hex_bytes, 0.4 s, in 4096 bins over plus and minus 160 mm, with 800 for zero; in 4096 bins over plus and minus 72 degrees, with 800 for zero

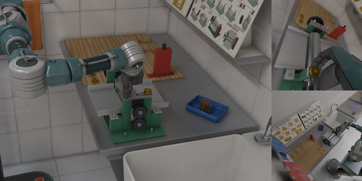R 7 712 1185, -2 100 0, 7 1 100, 20, tips 15 28 124, 24 62 125, 5 63 125, -10 42 57, -22 41 51. Base. Camera 1739, 3 51 86, 100 -6 0

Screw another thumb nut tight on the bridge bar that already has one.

8008008007F680ACB8F7A7FA8067FF7FE8057FE8048007FB80380E7EF800800800800800800
